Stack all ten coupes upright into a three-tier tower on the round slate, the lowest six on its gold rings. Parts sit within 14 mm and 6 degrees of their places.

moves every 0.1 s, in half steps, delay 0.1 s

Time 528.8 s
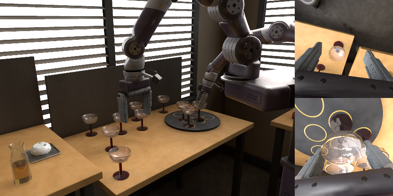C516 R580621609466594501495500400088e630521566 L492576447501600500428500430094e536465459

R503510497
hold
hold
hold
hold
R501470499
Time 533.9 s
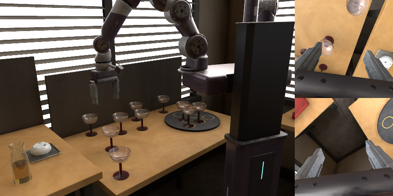C516 R669558633500600500403500475094e652452585 L457576500501600500428500430094e501465511

hold
hold
hold
hold
hold
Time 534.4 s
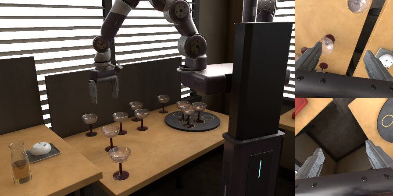C516 R670558633500600500403500475094e651452587 L457575500500600500428500430094e500465512

hold
hold
hold
hold
L512508521500504500500
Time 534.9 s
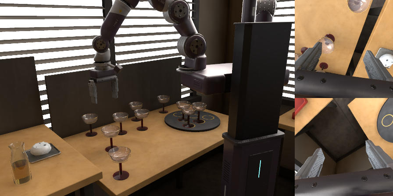C516 R669558633500600500403500475094e651452587 L457576500501600500428500430094e500465512

L523522550500506500500
L534532575499510501500
L542538590499512501500
L547542597500514500500
L547544597503514500500
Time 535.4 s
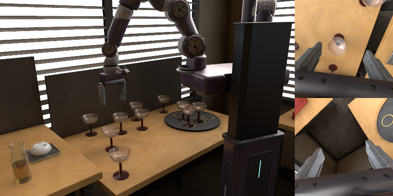C516 R669558634500600500403500475094e651452587 L466585520500600499422499437094e500466523

L545542595503514500500
L545542595503512500500
L545542595503512500500
L545542595501514499500
L545542595501514499500
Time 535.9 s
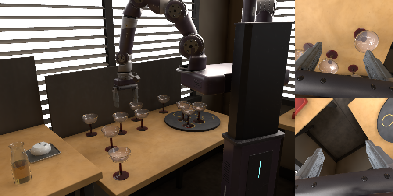C516 R669558634500600500403500475094e651452586 L477596546500600499415500447094e498472541

L544542597503512500500
L544542597501512501500
L544542597501514501500
L545544598503514500500
L547542594503514500500
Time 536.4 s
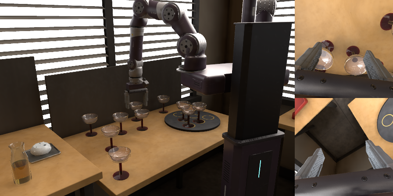C516 R669558634500600500403500475094e651452586 L489608572500600499409499458094e502483563

L540536581503512500500
L529526561503508500500
L515514533501504499500
hold
hold
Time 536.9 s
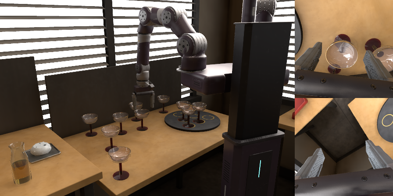C516 R669558634500600500403500475094e651452586 L495614585500600499407500464094e507489574

hold
hold
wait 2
L499498499
hold
hold
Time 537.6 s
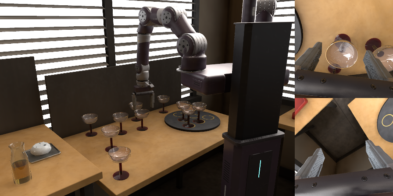C516 R669558634500600500403500475094e651452586 L494614585500600500407500464094e506489574

hold
L500528500
L499556504501500501500
L493554515
L488532525
L488516531
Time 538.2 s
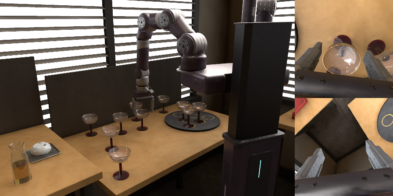C516 R669558634500600500403500475094e651452587 L493624588500600500407500464094e504499577

L491506528
L494500517
hold
hold
L500500497500500500481
